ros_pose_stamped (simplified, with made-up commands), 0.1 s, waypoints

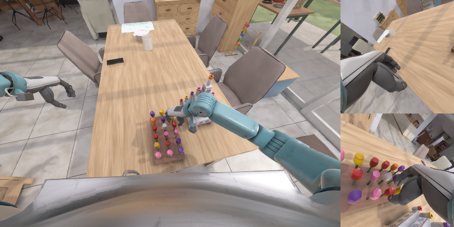R 393 -34 152, 0 0 -100, 52 86 0, 38, tips 15 20 124, 21 73 125, 4 74 125. L 419 401 319, 0 0 -100, -99 10 0, 41, tips 15 -19 124, 21 -75 126, 4 -75 125. Base. Head -2 57. Camera 112 -2 672, 54 -2 -84, -4 -100 0
right_pose: {position: {x: 0.3931, y: -0.0344, z: 0.1525}, orientation: {x: -0.268, y: -0.963, z: 0.001, w: 0.000}}
right_gripper: {position: 0.0383}
right_thumb: {thumb_x: 0.0150, thumb_y: 0.0202, thumb_z: 0.1242}
right_index: {index_x: 0.0212, index_y: 0.0733, index_z: 0.1254}
right_middle: {middle_x: 0.0043, middle_y: 0.0736, middle_z: 0.1252}
left_pose: {position: {x: 0.4188, y: 0.4008, z: 0.3186}, orientation: {x: -0.670, y: 0.742, z: 0.000, w: 0.001}}
left_gripper: {position: 0.0414}
left_thumb: {thumb_x: 0.0147, thumb_y: -0.0189, thumb_z: 0.1240}
left_index: {index_x: 0.0211, index_y: -0.0754, index_z: 0.1256}
left_middle: {middle_x: 0.0038, middle_y: -0.0752, middle_z: 0.1254}
base: {forward: 0.0000, left: 0.0000, turn_left: 0.000}
head: {pan: -0.035, tilt: 0.999}

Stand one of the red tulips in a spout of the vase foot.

right_pose: {position: {x: 0.3911, y: -0.0343, z: 0.1185}, orientation: {x: -0.271, y: -0.962, z: -0.001, w: 0.000}}
right_gripper: {position: 0.0384}
right_thumb: {thumb_x: 0.0153, thumb_y: 0.0198, thumb_z: 0.1243}
right_index: {index_x: 0.0211, index_y: 0.0740, index_z: 0.1254}
right_middle: {middle_x: 0.0043, middle_y: 0.0736, middle_z: 0.1253}
left_pose: {position: {x: 0.4193, y: 0.4005, z: 0.3191}, orientation: {x: -0.670, y: 0.742, z: 0.000, w: 0.001}}
left_gripper: {position: 0.0410}
left_thumb: {thumb_x: 0.0148, thumb_y: -0.0187, thumb_z: 0.1240}
left_index: {index_x: 0.0210, index_y: -0.0760, index_z: 0.1255}
left_middle: {middle_x: 0.0038, middle_y: -0.0759, middle_z: 0.1253}
head: {pan: -0.046, tilt: 0.999}
